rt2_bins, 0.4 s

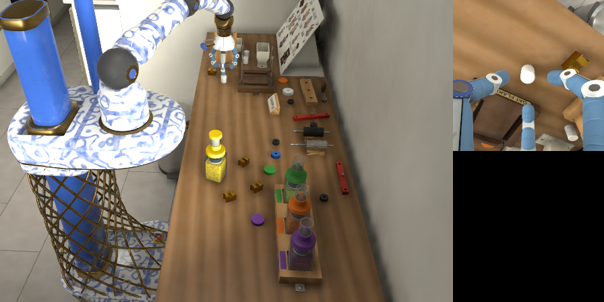R 314 574 66, 0 0 -100, -1 100 0, 56, tips 0 -36 146, 31 18 146, -31 18 146. Base. Camera 422 -1044 943, -4 77 -63, 100 7 1

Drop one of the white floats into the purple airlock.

0 129 128 121 128 128 128 165 128 131 129 126 127 128 130 126 128 128 128 128
